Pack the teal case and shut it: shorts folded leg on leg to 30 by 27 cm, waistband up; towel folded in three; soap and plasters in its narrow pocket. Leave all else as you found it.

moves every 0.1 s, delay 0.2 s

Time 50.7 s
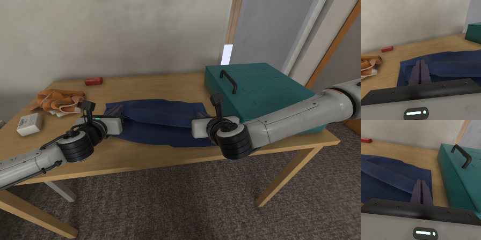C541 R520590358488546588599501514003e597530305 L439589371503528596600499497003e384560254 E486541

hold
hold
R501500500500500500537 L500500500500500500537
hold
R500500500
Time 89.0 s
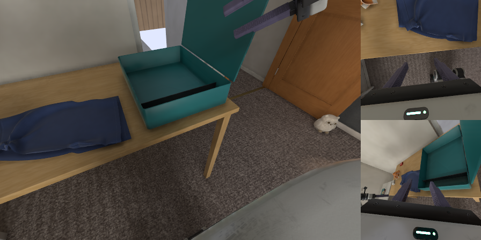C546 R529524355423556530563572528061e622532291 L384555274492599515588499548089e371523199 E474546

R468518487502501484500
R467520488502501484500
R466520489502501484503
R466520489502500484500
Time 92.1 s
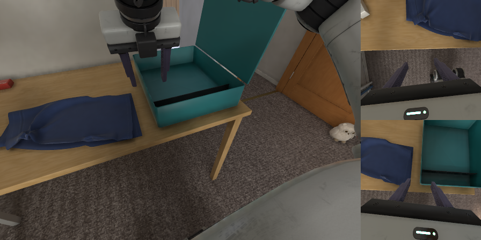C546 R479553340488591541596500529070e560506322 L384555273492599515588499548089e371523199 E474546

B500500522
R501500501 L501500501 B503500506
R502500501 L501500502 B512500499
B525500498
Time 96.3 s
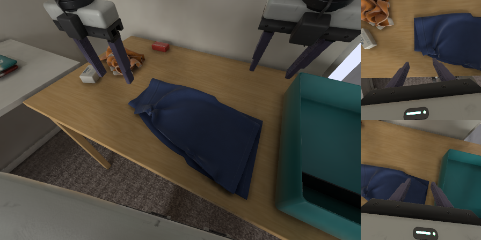C552 R555551328517591539592500461070e606504263 L457564337503599511593501463080e390521299 E514552

L524535497497514502496
L518536498497514502500
L513537498496513501500
L507539498497510501500
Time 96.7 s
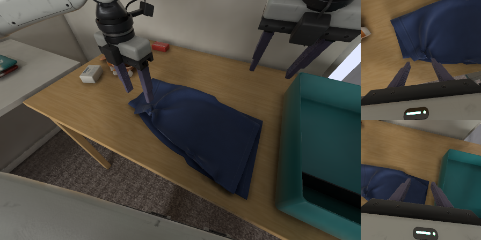C552 R555551328517590539592500461070e606504263 L469580336501600504582501443073e399525306 E514552

L503538499498507500500
L501530500
L499521500500501500500
L499511500
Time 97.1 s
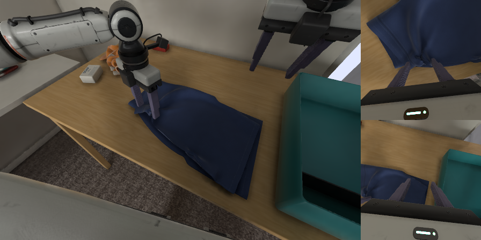C552 R555551328517591539592500461070e606504263 L472596335500600499574499432073e402532309 E514552

L500503500501500500497
hold
hold
hold
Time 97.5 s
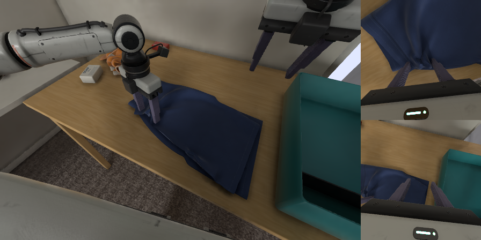C552 R555551328517591539592500461070e606504263 L472600335500600500573500432073e402535309 E514552

hold
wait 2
L500502500
L500504500
L500504500
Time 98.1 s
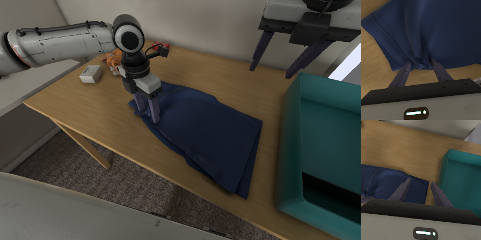C552 R555551328517591539592500461070e606504263 L472600335500600500573500432070e402535308 E514552

hold
hold
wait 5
L500502500
hold
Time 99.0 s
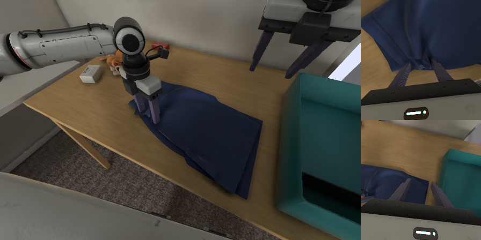C552 R555551328517591539592500461070e606504263 L472601335500600500573500432070e402535308 E514552

hold
hold
L500503500
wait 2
L498503501499500500509
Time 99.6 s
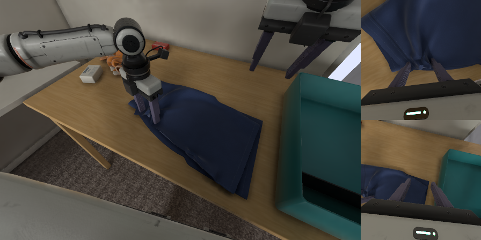C552 R555551329517590539592500461070e606504263 L472602335500600500573500432070e402535309 E514552

L497503502499500500516
L496503503
L496503503500500500524
L496503503
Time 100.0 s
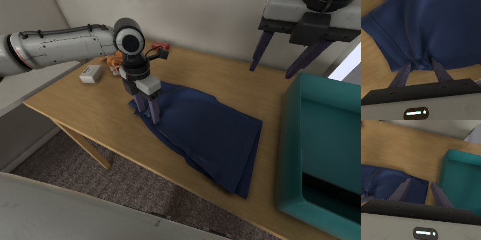C552 R555551329517590539592500461070e606504263 L472602336500600500573500432070e402535309 E514552

L496503503500500500508
L495503503e496497498
L496503503500499500508
L496503503
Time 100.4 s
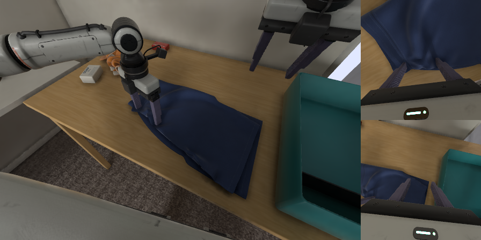C552 R555551329517590539592500461070e606504263 L470602337500600500573500432100e401535308 E514552

L496502503499500500508
L496502503
L496503503
hold
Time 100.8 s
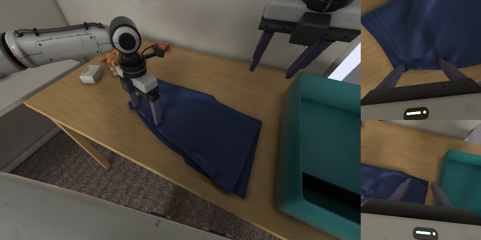C552 R555551329517590539592500461070e606504263 L469602338500600500574500432115e400534308 E514552

hold
hold
L499492501
L499482501500499500495
L501473500502497498500
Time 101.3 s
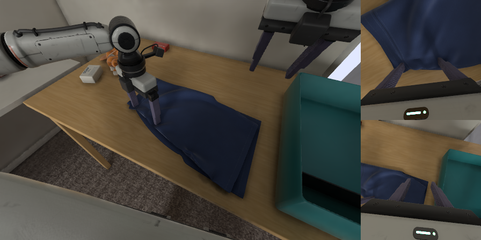C552 R555551329517590539592500461070e606504263 L469602339500600500573500432115e400535308 E514552

L503470497504496497490
L507470493505494496500
L511471488506492495494
L515473482507492495500
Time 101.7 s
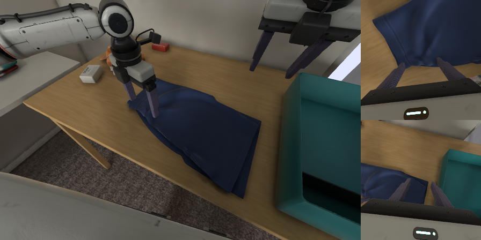C552 R555551329517591539592500461070e606504263 L469591338502600504576501435105e399531306 E514552

L518475477506493496493
L521478472506493496500e506485502
L523481469506493495500
L519487473504494496500
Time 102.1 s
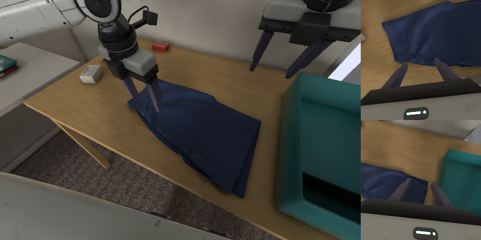C552 R555551329517591539592500461070e606504263 L475579331508599514583501445092e398527305 E514552

L513492482502496497500
L507497491
L502499497500500500497
L500500500500500500500
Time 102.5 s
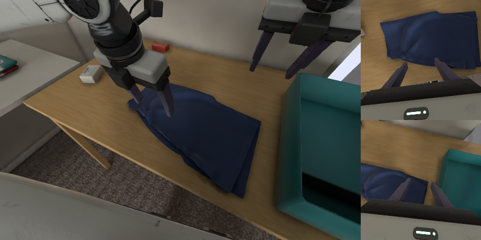C552 R555551328517591539592500461070e606504263 L483573319512597523588500452092e401522307 E514552

hold
hold
hold
hold
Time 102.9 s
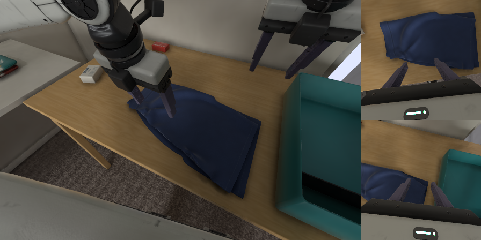C552 R555551328517591539592500461070e606504263 L484573319512597523588500453090e402521307 E514552

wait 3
R500501500e501498500 L501501500e500496500
Re502495501 Le500494500
Re502494501 Le499494500
Re502494501 Le498494500
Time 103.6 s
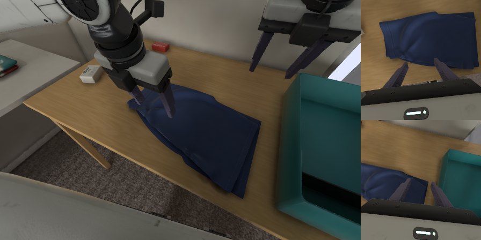C552 R555552328517591539592500461070e606504263 L484573319512597523588500453089e402521307 E514552

Re502493501 Le498494500
Re502491502 Le499492500
Re503490502 Le499491500
Re503489502 Le498490500
